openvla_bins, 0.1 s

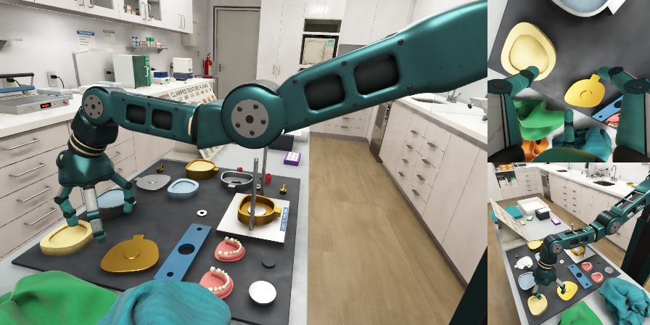R -295 119 552, 4 93 35, 100 -1 -8, 104, tips 0 -61 153, 52 30 152, -52 30 152. Base. Camera 1287, 5 -92 -38

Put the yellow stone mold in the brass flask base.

128 129 128 128 128 128 181 128 128 128 128 128 128 128 128 128 128 128 128
